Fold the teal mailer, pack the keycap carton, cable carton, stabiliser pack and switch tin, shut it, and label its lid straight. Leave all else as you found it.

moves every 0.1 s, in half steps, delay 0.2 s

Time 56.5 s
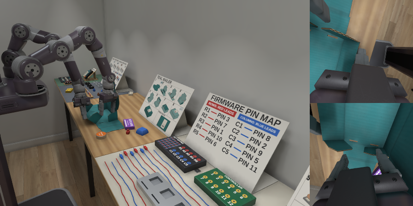C520 R426636568490599498566508575078e409518546 L394641561522588458417494445000e355527580

L518488509503508495500
L518488511501508497500
L520490510501506497500
L520492510501506496500
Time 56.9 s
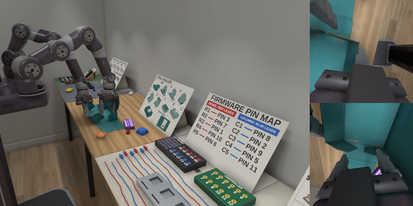C520 R426636568490599498566508575078e409518546 L398639563521588459413498450000e356526581

L520494510
L520494510501502497500
L518496509
hold
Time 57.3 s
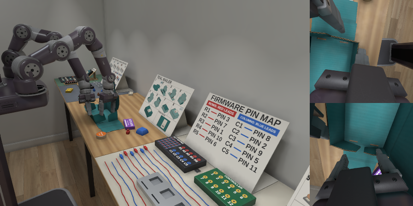C520 R426636568490599498566508575078e409518546 L402637565521588458411500454000e357526582

hold
hold
R496512499492510509500 L505498503
R493510504489520512500
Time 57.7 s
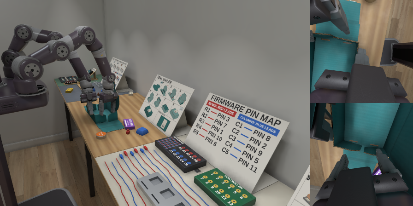C520 R426636568490599498566508575078e409518546 L403637566522588458411500454000e358526583

R492510507490528509500 L505500503
R492512507493534504500
R491514505492534501500
R492514502492530496500
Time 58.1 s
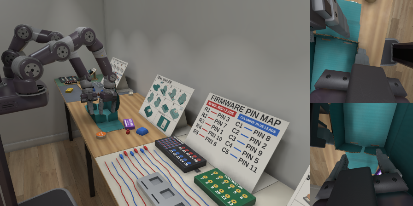C520 R425636570486599496576513563078e409519546 L404637566522588458411500454000e358526583

R494516500496518493500
R495518497501508489500
R496518495502502487500
R496516495505500488500
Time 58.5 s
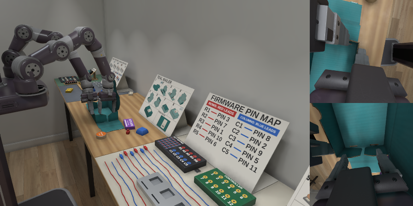C520 R424636571493600497587508549079e406518548 L404637566522588458411500454000e358526583

R494516494
hold
L497498497
hold
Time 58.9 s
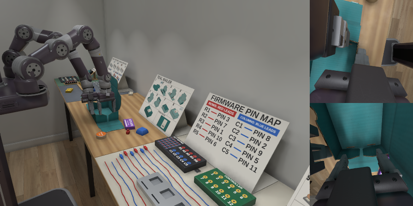C520 R425637572500600500587500549079e405517548 L404637566522588458411500454000e358526583

hold
hold
R492516496499500498495 L485500492
R491516499499500498491 L471498495501496502500
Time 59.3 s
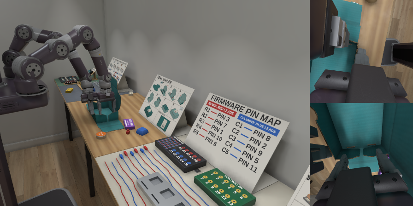C520 R425637572500600500587500549079e405517548 L404637566522588458411500454000e358526583

R492514501 L462488531504482511500
R491512497 L456478573509466520500
R491512497 L453474591510458524500
L455476594510456526500
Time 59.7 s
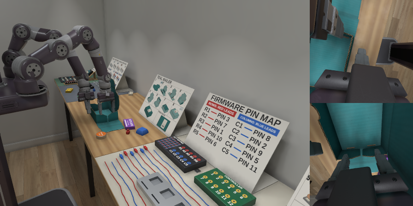C520 R425637572501600500587499549071e404517549 L396635573520591464418495442000e354521585

L458480599512452525500
R491512499501502502506 L465484601514448525500
R491510499 L475488605514442523500
L480494607515438520500
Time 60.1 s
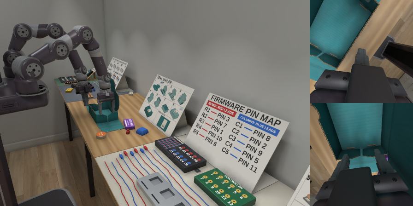C520 R425637572501600500587499549073e404517549 L388630594513597477446488417000e352513594

R492512496 L485498610516438518500
L489500611516436518500
L495504609514438517500
R493510498 L497510608513444513500
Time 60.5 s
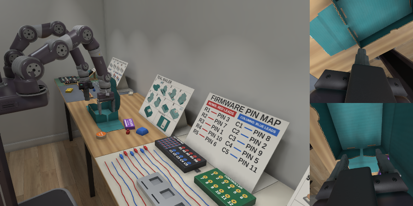C520 R424637572500600500587500549076e404517549 L385629618506599492491492401000e352512604

L498516606509452510500
L501522602506458506500
L505530601505462503500
L506540591504470501500
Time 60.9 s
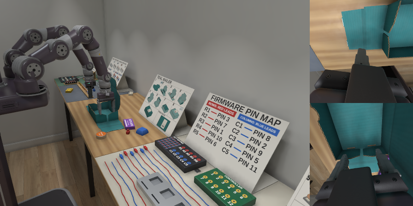C520 R424637573500600500587500549076e404517549 L385633640500600498528498404000e353520614

L503544562503480501500
L502542531502490499500
L501526510
hold
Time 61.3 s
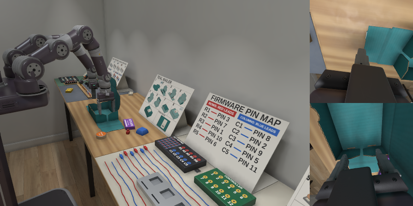C520 R424637573500600499587500549076e404517549 L386642654500600499543499410000e353533622

hold
hold
L497520497500498500500
L492540496
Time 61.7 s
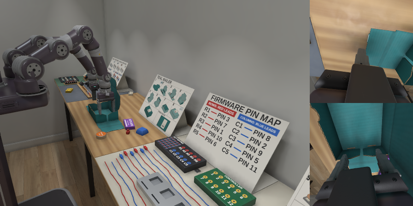C520 R424637573500600500587500549076e404517549 L386643655500600500543500410000e353534622

L492538496500498500500
L497526497
L499518498
L501514497502500499500
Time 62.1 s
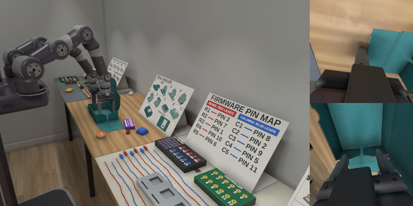C520 R424637573500600500587500549076e404517549 L385651654500600499544499410000e353540623

L503506495
L505506490
R497512497 L506506486
L507506483
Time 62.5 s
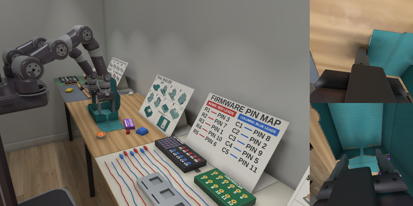C520 R424637573500600499587500549076e404517549 L385652654500600500544500410000e354541623

hold
hold
hold
L502502493
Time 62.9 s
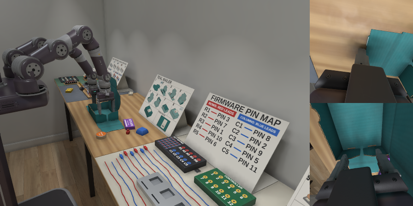C520 R424637573500600500587500549076e404517549 L386652653500600501544501410000e354541622

L502498493
L500494494
L500490494
L502484493
L503474491
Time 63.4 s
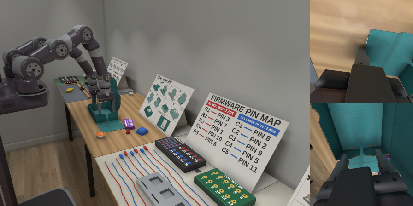C520 R424637573500600500587500549076e404517549 L386651653500600500544500410000e354540622

L506462486
L510454478
L514450470
L513456469
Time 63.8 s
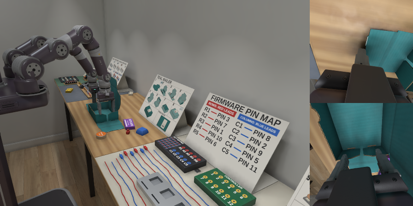C520 R424637573500600500587500549076e404517549 L386645651500600501544501410000e354533620

L499480498
L481510531
L480540536
L488558521
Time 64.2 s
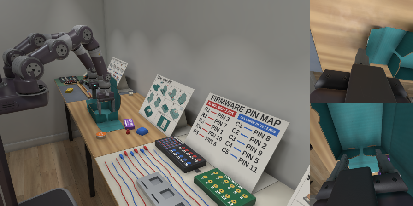C520 R424637573500600500587500549076e404517549 L387639650500600501544500410000e353530620

L496552506
L501534496
L505516488
L506500486
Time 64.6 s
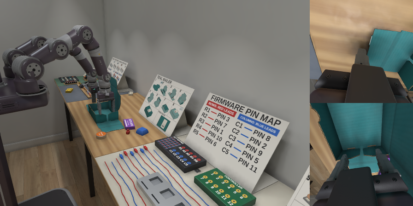C520 R424637573500600500587500549076e404517549 L385649654500600500544500410000e353540623

L506480486
L506464487
L511460482495500497500
L514460472488500495500
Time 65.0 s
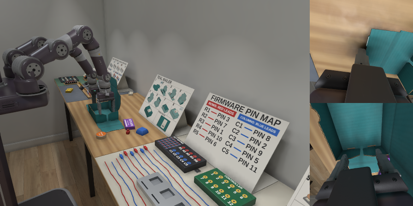C520 R424637573500600500587500549076e404517549 L386648652500600500544500410000e354536621

L517464463483500493500
L521470453480500490500
L523482448475498489500
L521494453475498489500
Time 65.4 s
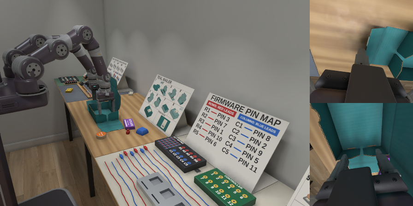C520 R424637573500600500587500549076e404517549 L389640646505600492544490411000e353530620

L512500471485500492500
L505500488
hold
hold
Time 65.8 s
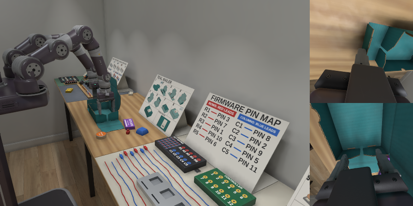C520 R424637573500600500587500549076e404517549 L392638639511597479543476413000e353531620

L505512488491500497500
L507526483483500493500
L501536491487500494500
L497540499
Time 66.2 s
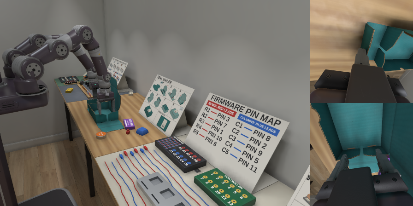C520 R424637573500600500587500549076e404517549 L393640638512596474542472414000e353534622

L498530501500500500500
L499516498505500503500
L502494493512500505500
L506474486518500509500
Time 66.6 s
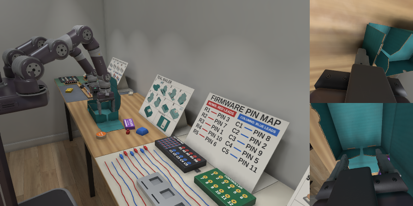C520 R424637573500600500587500549076e404517549 L393646638514595471542468415000e353539623

L508462480525500513500
L511458475529500512500
L514458472533498504500
L516460472536498493512
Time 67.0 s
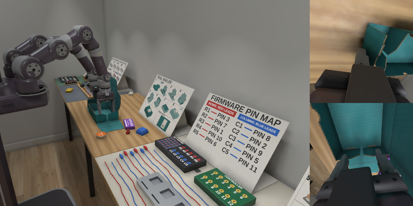C520 R424637573500600500587500549076e404517549 L394641636507599486544485411000e357529615

L517464474534498474500
L516470478530500461500
Re503510503 L513472483528500455525e471472467
Re503510503 L514474485530498448500e469490470
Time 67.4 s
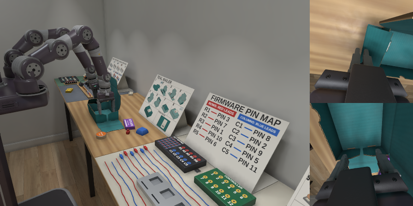C520 R424637573500600500587500549076e404517549 L397633631518598512545502411012e356517604

L513480483518498446517
L512494486487500454500
R496512495500500500500e503510503 L513508487461504462500e491524564
L519514475448504468500
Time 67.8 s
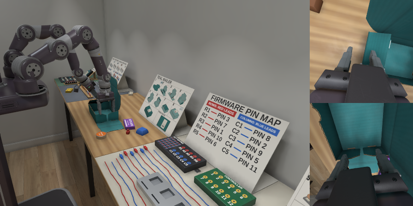C520 R424637573500600500587500549076e404517549 L399629628552581527547499412053e350517603

L528514457445504472508
L532516454463502483500
L527524466492500496500
L523530480513500506500
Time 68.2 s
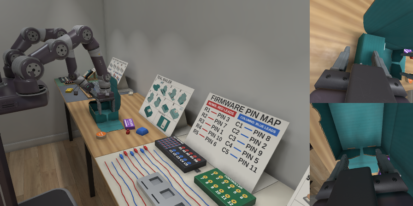C520 R424637573500600500587500549076e404517549 L404632622570571498540458419061e351524613

L520532489523500512491
L514532498527500512500
L509530503528500514490
L507528508530500516500
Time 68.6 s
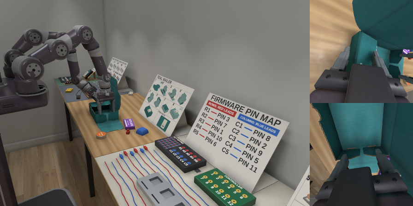C520 R424637573500600500587500549076e404517549 L409638619566575505542468415052e357529606

L507526508533500517495
L506522511535500516500
L504516513535500516500
L498508513530498516500
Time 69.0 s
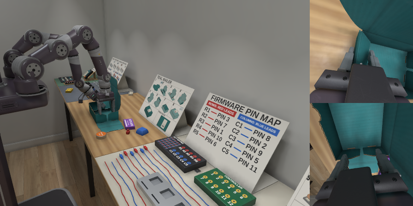C520 R424637573500600500587500549076e404517549 L411644620558579522544493410041e361533599

L495498510525498513490
L496496508
L498498507500500500490
L498500507492498494490
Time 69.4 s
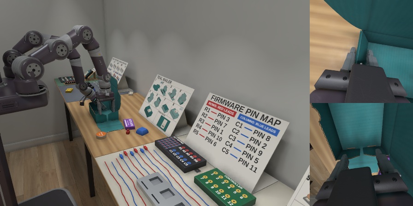C520 R424637572500600500587500549076e404517549 L411645622550578537543515411033e364534594

L498502507489498493490
L499500509489498493490
L497498509492498494490
L496498508494498496490
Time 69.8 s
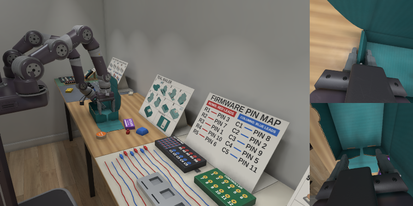C520 R424637572500600500587500549076e404517549 L410646623552579531543507410023e362534598

L498500507496498495490
L498502507496498495491
L500500506
hold
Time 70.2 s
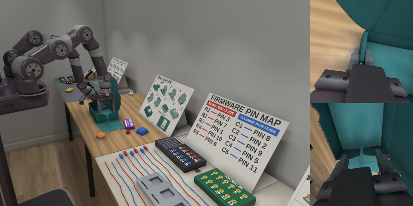C520 R424637573500600500587500549076e404517549 L410646623555579527544500410016e361535600

L499498504502500499505
hold
L499498504502500499494
L501500502
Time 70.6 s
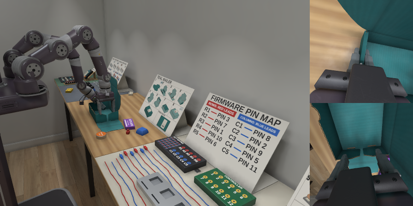C520 R424637573500600500587500549076e404517549 L410647623555579526544500410021e361535600

R494512496 L501502502
L501506502
L501508502
L501512502
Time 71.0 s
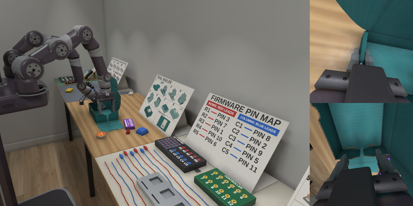C520 R424637573500600500587500549076e404517549 L410647624555579526544500410016e361535600

L501518502
L501520502
L500520500
L500522500
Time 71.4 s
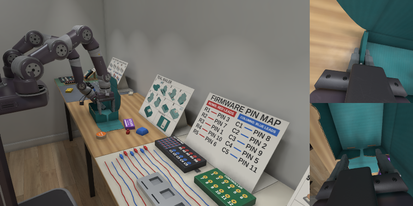C520 R424637573500600500587500549076e404517549 L410647624555579527544500410016e361536600

L500522500
L500522500501500496500
hold
hold
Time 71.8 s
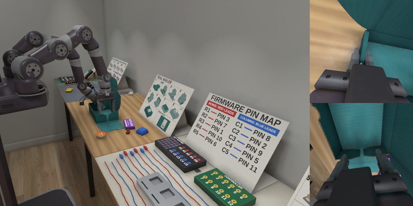C520 R424637573500600500587500549076e404517549 L410648624553580527545500410015e362536600

hold
hold
hold
L502522499
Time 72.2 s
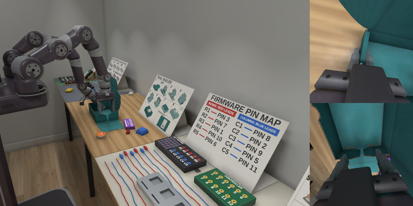C520 R424637573500600500587500549076e404517549 L410648624553580527545500411015e362536600

L502524499
L502524499503502495507
hold
hold
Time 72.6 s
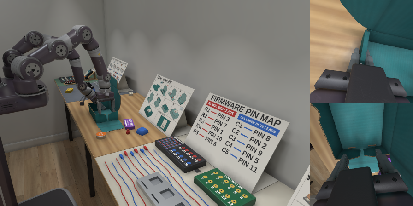C520 R424637572500600500587500549076e404517549 L410648624553580527545500411015e362537600

hold
hold
L502524499
L502528499
hold
hold
L503530501
L503532501
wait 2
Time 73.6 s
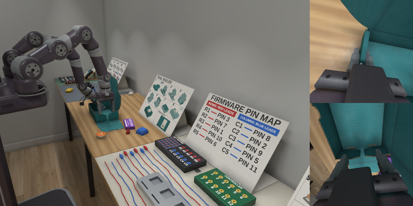C520 R424637572500600500587500549076e405517549 L410649624553581527545500411016e362537600

L503530501504502492490
L503528501
L503526501
hold
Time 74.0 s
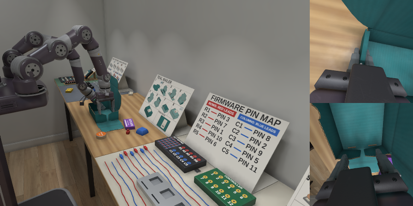C520 R424637572500600500587500549076e404517549 L410649624552581526545500411015e362537600

L503524501
L503522501
hold
L503520501
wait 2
L503512501506502494500
L503506501509502495500
L501498502511502496500
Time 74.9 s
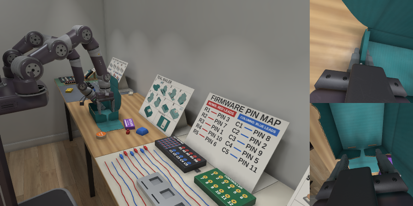C520 R424637572500600500587500549076e404517549 L410649624552581527545500411015e362537600

L501492502512500498500
L503490501512500498500
L503490501511500496500
hold
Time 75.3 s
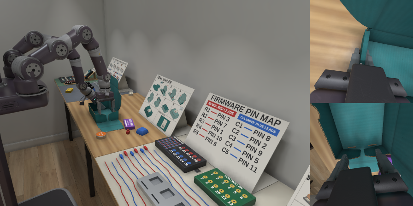C520 R424637572500600499587500549076e404517549 L409648624551581530544505410014e362535599

hold
L503504503
L503508503
L503510501
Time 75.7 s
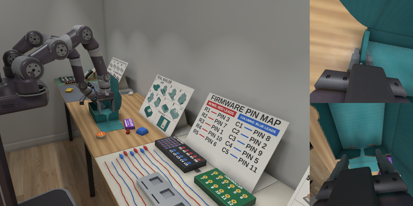C520 R424637572500600499587500549076e404517549 L409647624551581530544506410014e362535598

L503510501
L503512501
L503516501
L503520501
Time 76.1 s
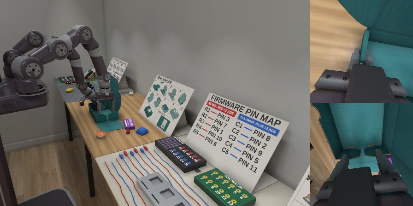C520 R424637572500600500587500549076e404517549 L409649624551581529543505410015e362536599

L503522501
L503526501507498496500
hold
L503528501
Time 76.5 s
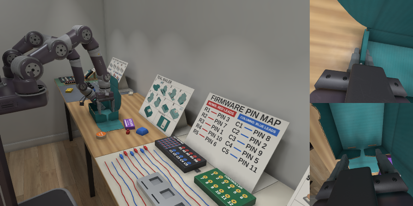C520 R424637572500600500587500549076e404517549 L409649624551581529543505410015e362537599

hold
hold
hold
hold
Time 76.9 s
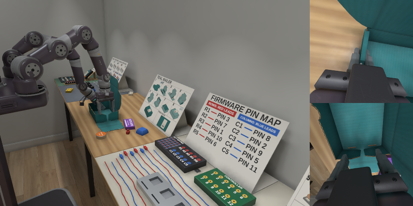C520 R424637572500600500587500549076e404517549 L409649624551581530544505410015e362537599

L503502501500500500500
hold
hold
hold
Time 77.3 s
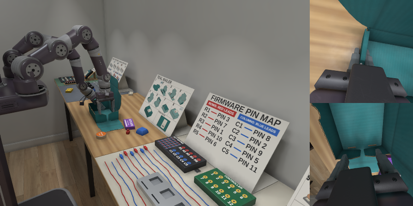C520 R424637572500600500587500549076e404517549 L410649624551581528543503410014e362536599

hold
L500500500500500500500
hold
L500500500
hold
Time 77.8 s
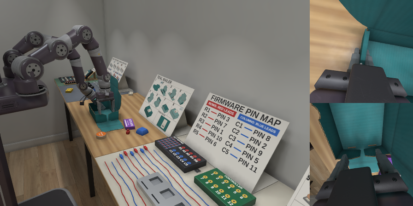C520 R424637572500600500587500549076e404517549 L410649624551582527543502410014e362536600

L500500500500500500500
hold
hold
hold
